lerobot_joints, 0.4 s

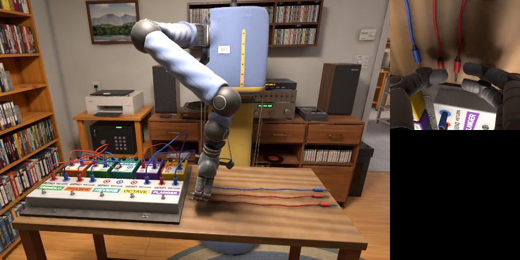R joints 89 13 -120 75 -76 8 150, 802 -120 39, -13 -21 -97, 99 1 -14, 22, tips 0 -23 159, 15 22 160, -15 22 160. Torso joints 821. Base. Camera 1542 -36 537, -94 -13 -33, -13 99 -1
{"j1.pos": 89.4, "j2.pos": 13.4, "j3.pos": -119.9, "j4.pos": 74.8, "j5.pos": -75.7, "j6.pos": 8.3, "j7.pos": 149.8, "grip.pos": 15, "thumb_x.pos": 0.0, "thumb_y.pos": -22.8, "thumb_z.pos": 158.7, "index_x.pos": 15.2, "index_y.pos": 21.6, "index_z.pos": 160.2, "middle_x.pos": -15.2, "middle_y.pos": 22.2, "middle_z.pos": 160.3, "t1.pos": 820.8, "forward.pos": 0.0, "left.pos": 0.0, "turn_left.pos": 0.0}

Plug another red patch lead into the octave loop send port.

{"j1.pos": 87.4, "j2.pos": 12.6, "j3.pos": -120.3, "j4.pos": 72.7, "j5.pos": -75.1, "j6.pos": 7.4, "j7.pos": 149.5, "grip.pos": 14, "thumb_x.pos": 0.0, "thumb_y.pos": -22.7, "thumb_z.pos": 158.7, "index_x.pos": 15.2, "index_y.pos": 21.8, "index_z.pos": 160.1, "middle_x.pos": -15.2, "middle_y.pos": 22.5, "middle_z.pos": 160.5, "t1.pos": 820.8, "forward.pos": 0.1, "left.pos": 0.1, "turn_left.pos": 0.0}
